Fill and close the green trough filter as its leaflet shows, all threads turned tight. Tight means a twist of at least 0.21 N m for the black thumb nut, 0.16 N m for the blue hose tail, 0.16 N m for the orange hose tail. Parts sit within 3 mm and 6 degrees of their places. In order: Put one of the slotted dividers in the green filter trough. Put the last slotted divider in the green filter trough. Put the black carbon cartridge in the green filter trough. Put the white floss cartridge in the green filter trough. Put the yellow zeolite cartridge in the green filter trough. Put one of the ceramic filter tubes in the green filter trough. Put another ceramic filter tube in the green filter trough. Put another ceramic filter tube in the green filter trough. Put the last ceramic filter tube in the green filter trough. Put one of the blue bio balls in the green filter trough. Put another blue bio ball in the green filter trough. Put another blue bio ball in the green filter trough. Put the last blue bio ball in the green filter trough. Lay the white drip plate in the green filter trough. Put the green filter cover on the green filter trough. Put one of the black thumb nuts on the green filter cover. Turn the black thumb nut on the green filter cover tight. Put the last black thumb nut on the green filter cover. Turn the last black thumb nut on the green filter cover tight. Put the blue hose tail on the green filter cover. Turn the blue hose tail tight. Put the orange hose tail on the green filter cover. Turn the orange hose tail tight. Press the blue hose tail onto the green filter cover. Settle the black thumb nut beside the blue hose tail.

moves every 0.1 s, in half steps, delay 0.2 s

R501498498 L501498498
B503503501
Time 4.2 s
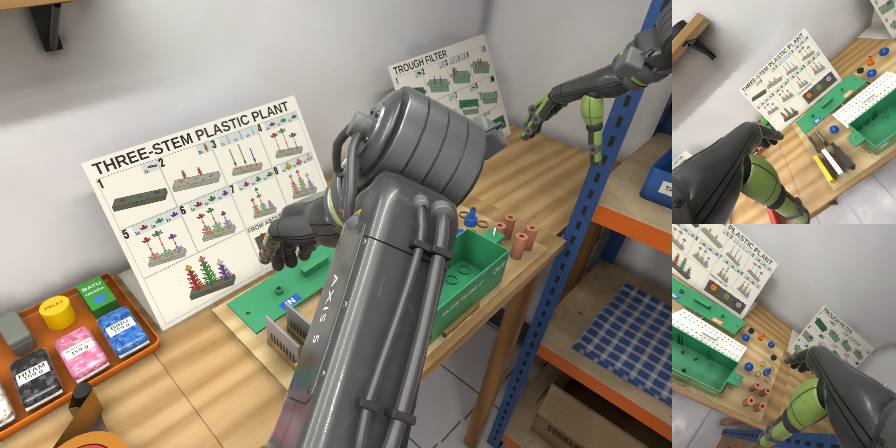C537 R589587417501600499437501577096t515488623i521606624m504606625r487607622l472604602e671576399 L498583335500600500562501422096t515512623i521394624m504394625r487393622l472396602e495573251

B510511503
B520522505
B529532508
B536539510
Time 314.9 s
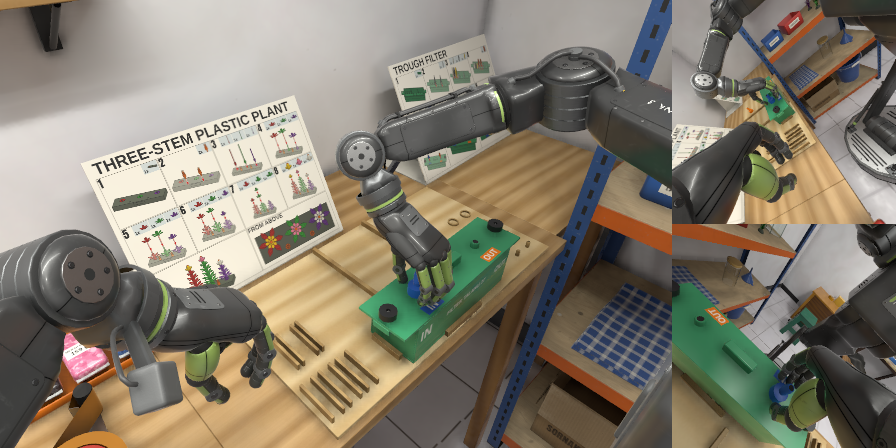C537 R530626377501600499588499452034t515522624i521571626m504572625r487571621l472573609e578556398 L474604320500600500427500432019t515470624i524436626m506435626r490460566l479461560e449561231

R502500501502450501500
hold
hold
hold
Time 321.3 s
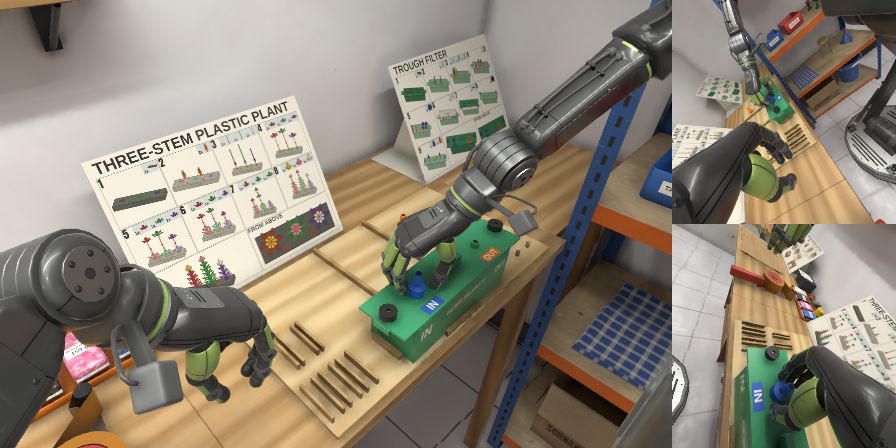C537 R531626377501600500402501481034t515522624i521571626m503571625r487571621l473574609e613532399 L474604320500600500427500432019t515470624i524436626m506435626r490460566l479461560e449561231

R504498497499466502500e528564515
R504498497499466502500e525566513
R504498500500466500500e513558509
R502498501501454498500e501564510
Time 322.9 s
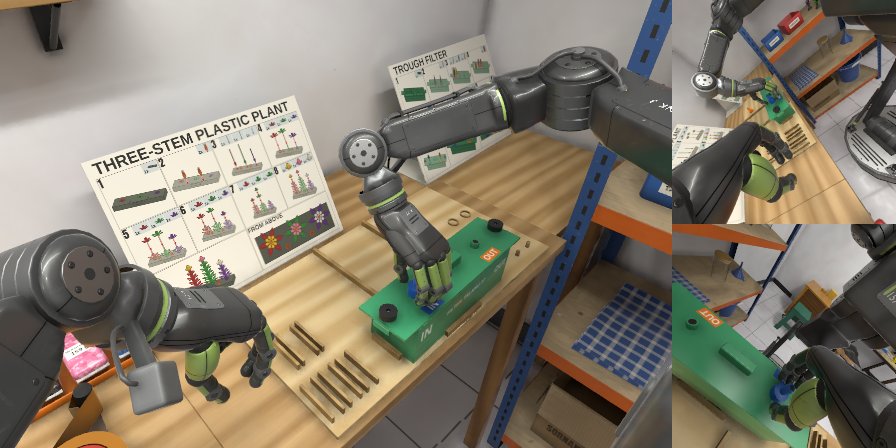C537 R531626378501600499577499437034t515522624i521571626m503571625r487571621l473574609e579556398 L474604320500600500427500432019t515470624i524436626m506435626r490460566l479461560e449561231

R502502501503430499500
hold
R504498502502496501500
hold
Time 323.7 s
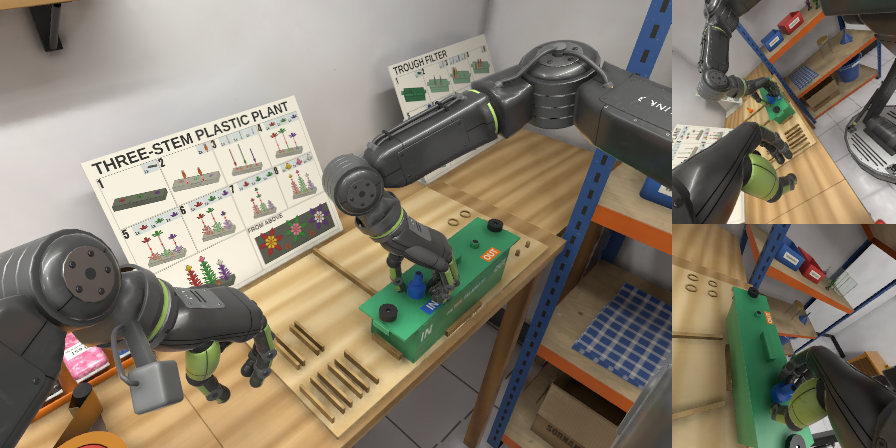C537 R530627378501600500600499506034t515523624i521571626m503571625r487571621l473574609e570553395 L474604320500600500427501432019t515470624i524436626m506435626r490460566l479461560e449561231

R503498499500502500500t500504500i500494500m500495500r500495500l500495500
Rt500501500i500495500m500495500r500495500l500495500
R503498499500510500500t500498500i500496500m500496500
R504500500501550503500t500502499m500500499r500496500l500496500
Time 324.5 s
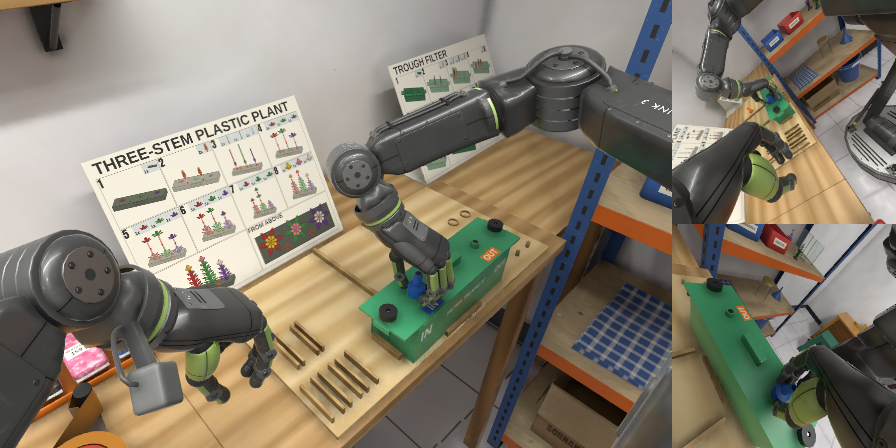C537 R531627378501600501592499460021t515528624i521563625m504565625r487559622l472561609e573555396 L474604320500600500427500432019t515470624i524436626m506435626r490460566l479461560e449561231

R504498497499616502500t502515496e582504524
R504498497501616503500
R503498499502614501500e596498515
R503498499500616500500
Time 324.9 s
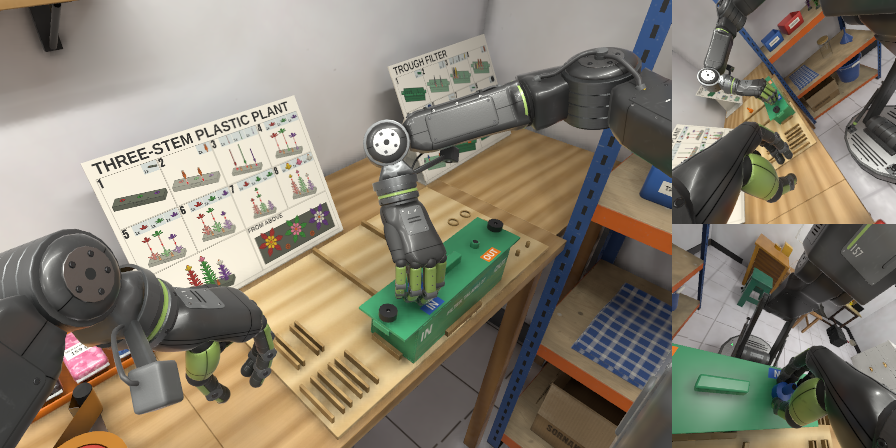C537 R531627378501600500528499404020t515530624i521563625m504565625r487559621l472561609e588557401 L474604320500600500427500432019t515470624i524436626m506435626r490460566l479461560e449561231

R503498499501614503500e599482501
R502498501501604503500
R502498501502594501500
R502498501502582501500e539458491
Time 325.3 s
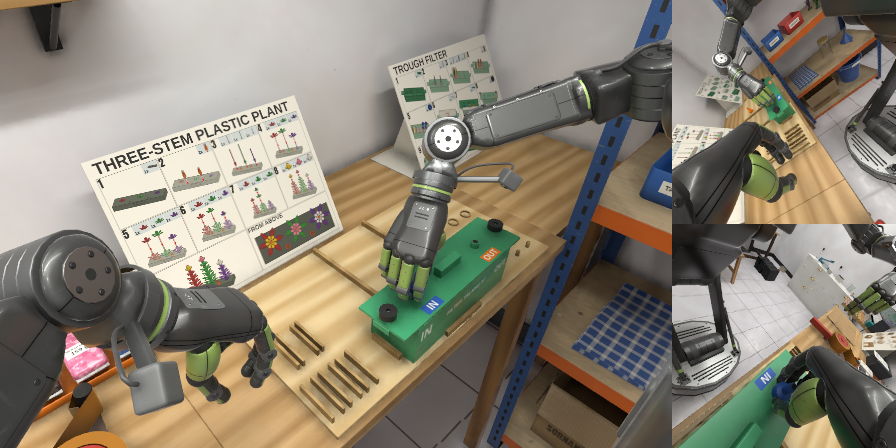C537 R531627377501600499447500415020t515530624i521564625m504565625r487559621l472561609e609555404 L474604320500600500427500432019t515470624i524436626m506435626r490460566l479461560e449561231

R502498501502566501500
R502498501502554501500
R502498501503548499500e500472496
R504498500503546499500e510498499
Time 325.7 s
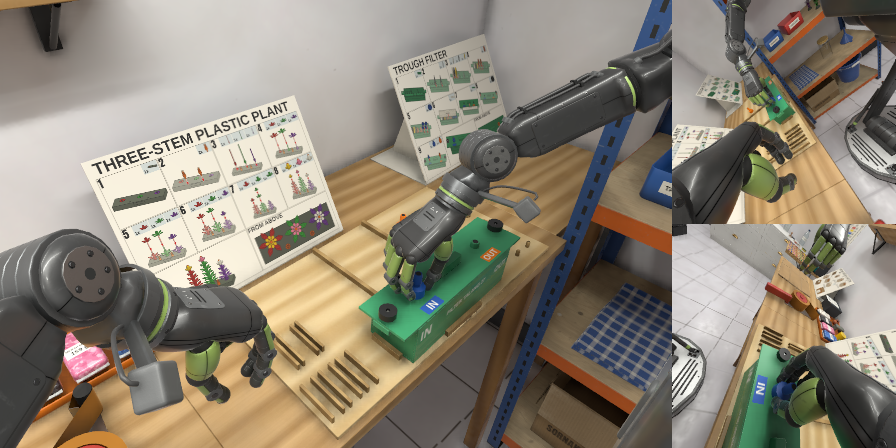C537 R531627377501600499410500457020t516530624i521564626m504565625r487559621l472561609e618548402 L474604320500600500427501432019t515470624i524436626m506435626r490460566l479461560e449561231

R504500500503550499500e521534502
R504500500503558499500e520558504
R504498502503564499500e509558505
R503498504502568501500t500513496i500489497m501493498
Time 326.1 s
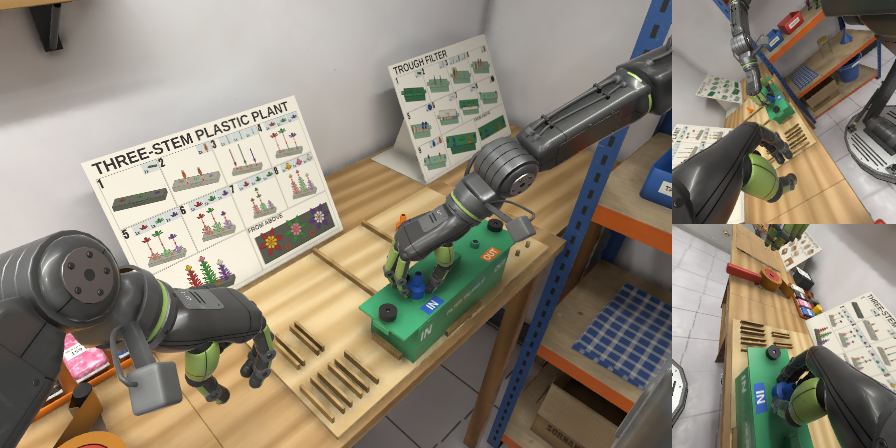C537 R531627376501600499400501492020t516530624i521564626m504565625r487559621l472561609e621547402 L474604320500600500427501432019t515470624i524436626m506435626r490460566l479461560e449561231

R503498504502582501500
R501498503501596498500
R501500503501606498500e398520508
R503498504503612499500
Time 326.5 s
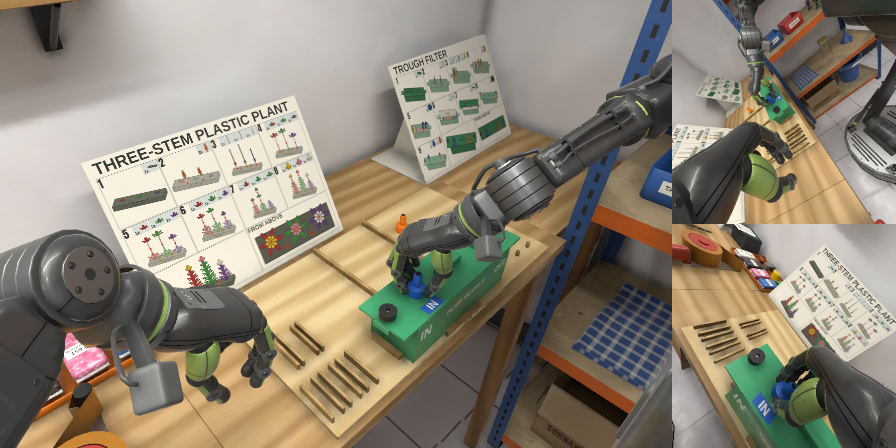C537 R530627377500600499411501546020t516530624i522564626m504566625r487559621l472561609e619558403 L474604320500600500427501432019t515470624i524436626m506435626r490460566l479461560e449561231

R504498502503616499500
R504498500501616498500e378506482
R504498500501616498500e382462475
R504498500501614498500e394428468
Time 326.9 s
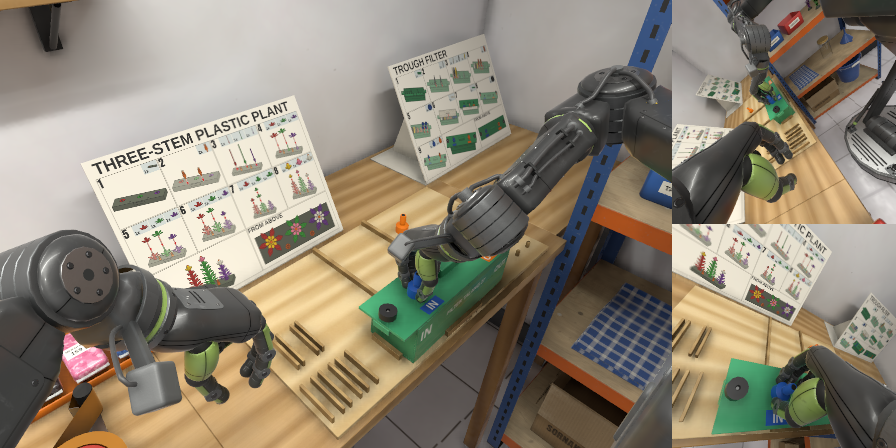C537 R530627377500600500474500597020t515529624i522563626m504565625r487559621l472561609e596564403 L474604320500600500427501432019t515470624i524436626m506435626r490460566l479461560e449562232

R504498500501582498500e432442475
R504496500500536500500
R504496500500508500500
hold
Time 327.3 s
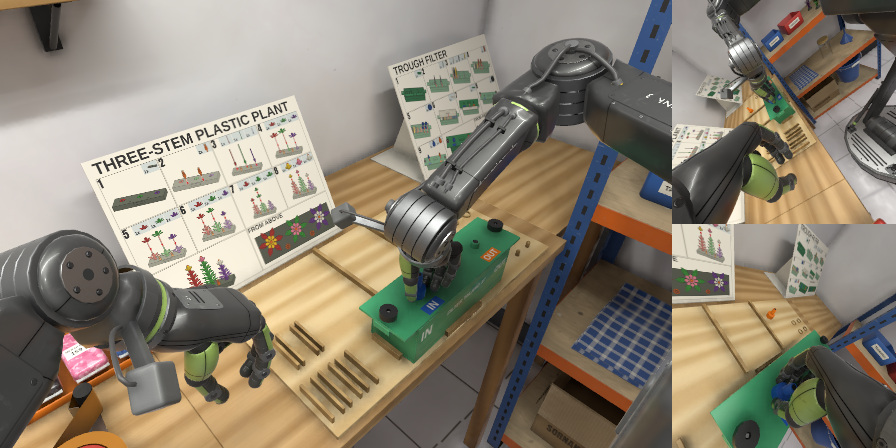C537 R530627378501600500541499591020t515529624i522563626m504565625r487559621l472561609e576553397 L473604320500600500427501432019t515470624i524436626m506435626r490460566l479461560e449560231

R505498498t501514496i499492497m500495498
Rt501506499i499496499m500498499
R504496500499496502500t500499500i500501500m500501500e499486497
R504494500499464502500t500497500i500502500m500503500r500503500l500503500e512462502
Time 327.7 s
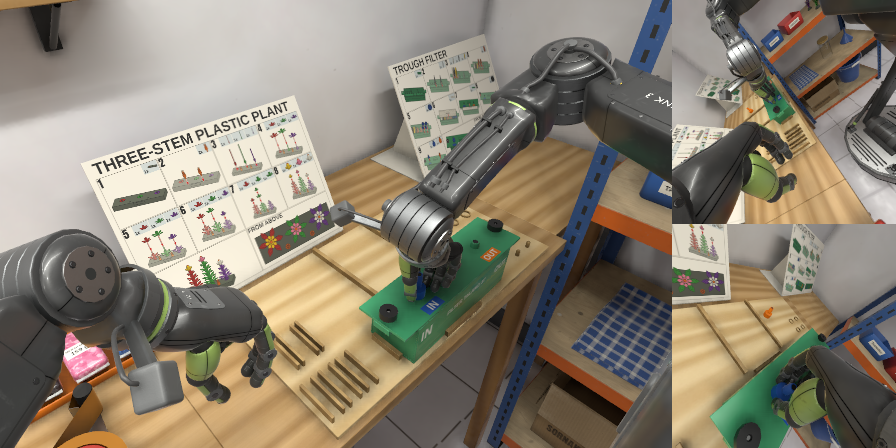C537 R530627378501600501542499591020t515529624i522562625m504565625r487559621l472561609e575553397 L474604320500600500427501432019t515470624i524436626m506435626r490460566l479461560e449560231

R505494498498420499500t500496500i500504500m500505500r500505500l500505500
R505492498500392500500t499494500i500508500m500506500r500509500l499512500
R504494497500384500500m500504500r500510500l500509500
R504496497499382502500t500498500i499504500r500508500l500507500
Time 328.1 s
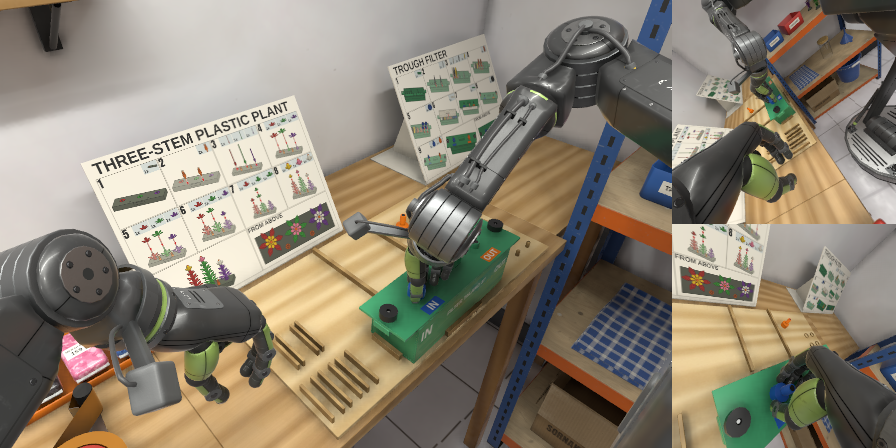C537 R530627377501600500505500600028t515525624i522566626m504569625r487562621l472565609e578547398 L474604320500600500427501432019t515470624i524436626m506435626r490460566l479461560e449560231

R503498499499382502500e619482514
R503496499500384500500t500501500
R504496497500384500500e600474495
R503496499499406502500
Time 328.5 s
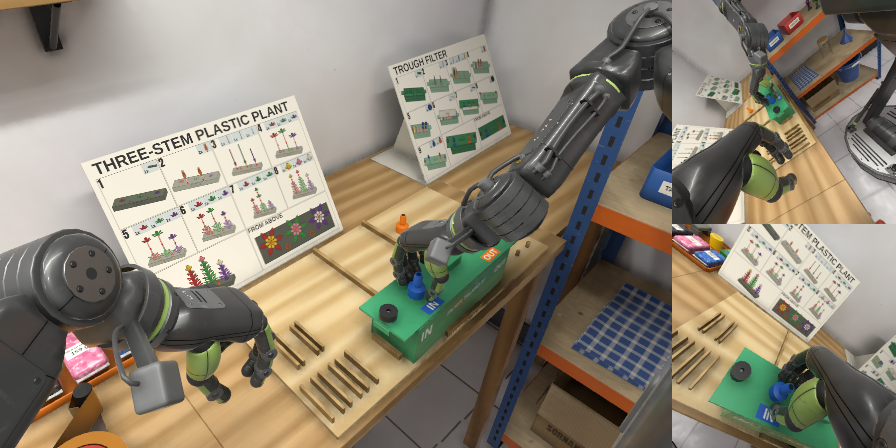C537 R531627377502600500427501568035t515522624i521572626m504571625r487572621l472573609e600543402 L474604320500600500427500432019t515470624i524436626m506435626r490460566l479461560e449560231

R503496499498436504500
R501496498499456502500
R500498500500460500500
R502498501500462500500e481464490
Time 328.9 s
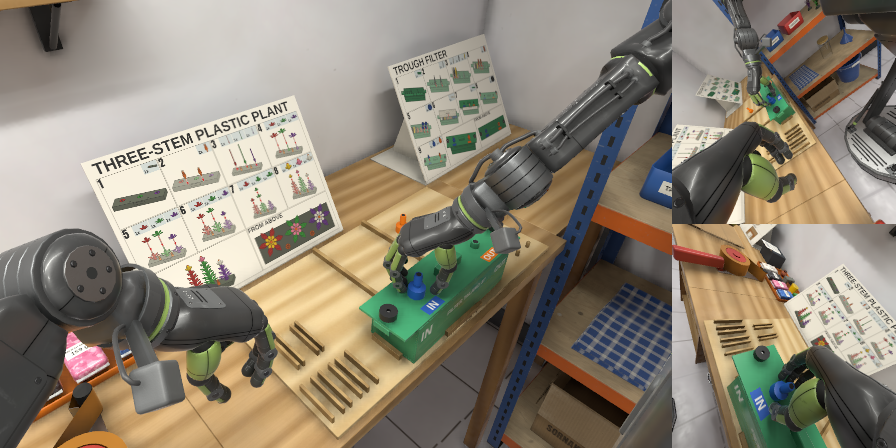C537 R531626377501600500401501514034t515522624i521572626m504571625r487572621l472573609e614538401 L474604320500600500427500432019t515470624i524436626m506435626r490460566l479461560e449561231

R503498499500462500500e491480495
R503498499500464500500e498496499
R502498501499466502500e497506501
R502498501499468502500e508520507
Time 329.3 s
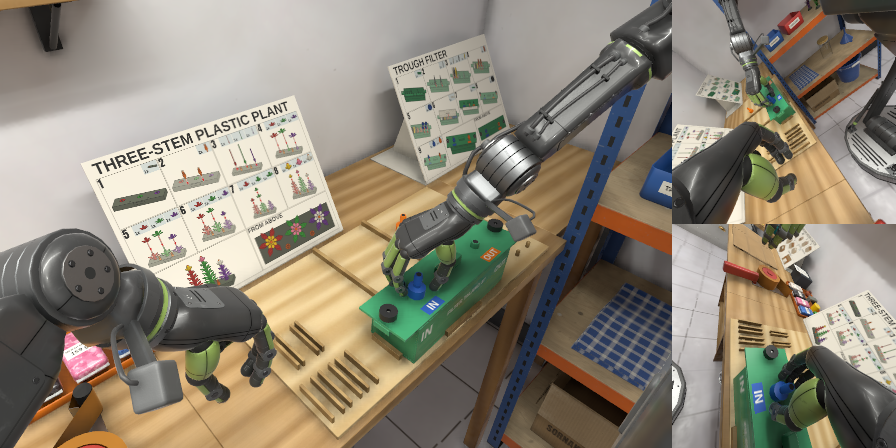C537 R531626377501600500401501486034t515522624i521572626m504571625r487572621l472573609e612531399 L474604320500600500427501432019t515470624i524436626m506435626r490460566l479461560e449560231

R503498499500470500500
R504500497500468500500e526562514
R504498497500468500500
R504498500500468500500
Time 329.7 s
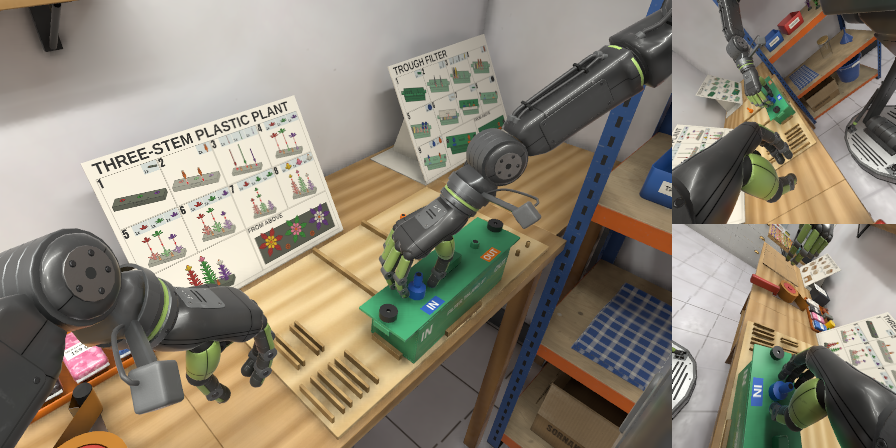C537 R531626377501600500407501464034t515522624i521572626m504571625r487572621l472573609e614535400 L474604320500600500427501432019t515470624i524436626m506435626r490460566l479461560e449560231

R503498499500460500500
R503498499500440500500
R503498499500420500500
R500498500500404500500e434534508
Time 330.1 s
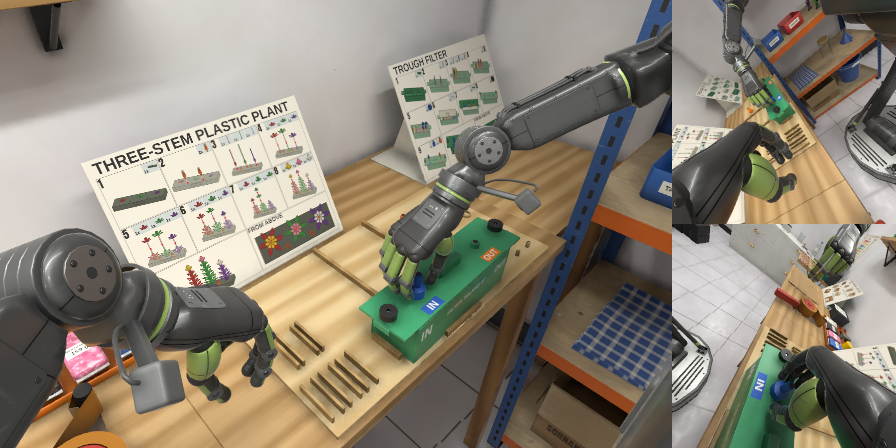C537 R531626377501600500421501439034t515522624i521572626m504572625r487572621l472573609e617546402 L474604320500600500427500432019t515470624i524436626m506435626r490460566l479461560e449560231

R500500500500392500500
R500498500500386500500e395512496
R500500500500384500500
R500498500501382498500e392502481
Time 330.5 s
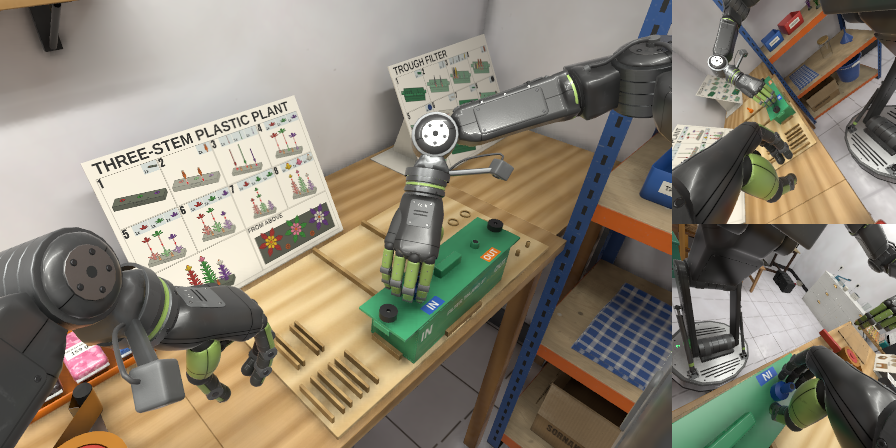C537 R531626378501600500482500402034t515522624i521572626m504572625r487572621l472573609e605554404 L474604321500600500427500432019t515470624i524436626m506435626r490460566l479461560e449560231

R503498499501382498500
R502500501503382499500e410494472
R501504503503384499500
R501502503503384499500e436486472
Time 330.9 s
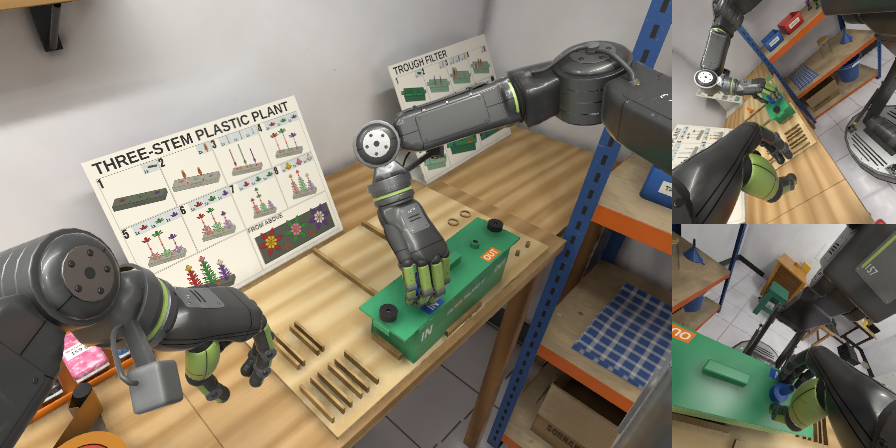C537 R531626378501600499564498423034t515522624i521572626m504572625r487572621l472573609e584555400 L474604320500600500427500432019t515470624i524436626m506435626r490460566l479461560e449560231

R502504501503382499500
R502502501503412499500
R502500501502460501500
R503498504502490501500
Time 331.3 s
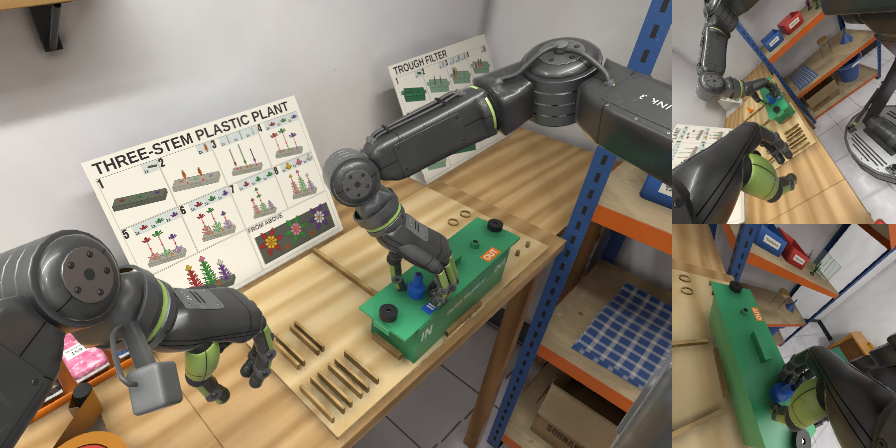C537 R531627378502600499600498496034t515522624i521572626m504572625r487572621l472573609e571553395 L474604320500600500427501432019t515470624i524436626m506435626r490460566l479461560e449560231

hold
Rt500501500i500498500m500499500r500499500l500499500
Rt500511500i500489500m500489500r500489500l500490500
Rt500505499i500497499m500499499r500494500l500494500
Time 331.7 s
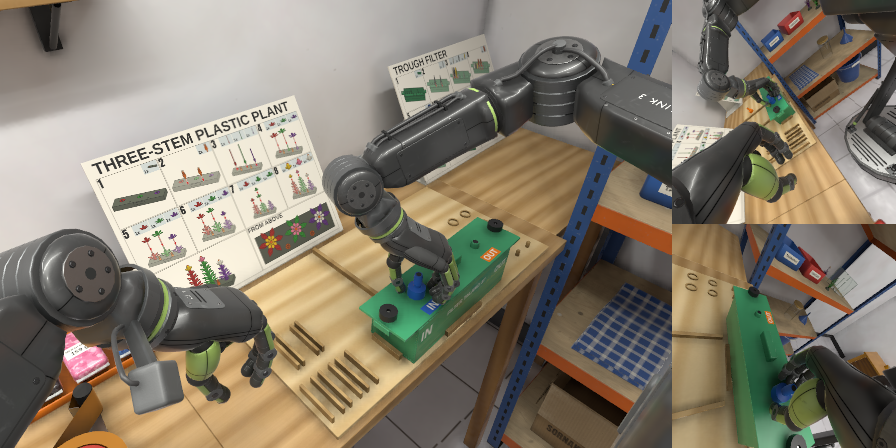C537 R531627378502600500600498506034t515522624i521571626m504571625r487572621l472573609e570552394 L474604320500600500427500432019t515470624i524436626m506435626r490460566l479461560e449560231

R503498499502502501500t500504500i500494500m500496500r500496500l501495500
Rt500502499i500497499r500494500l501494500
R504498500500502500500t501509498i500493499m500495500
Rt501516496i500491498m500495499
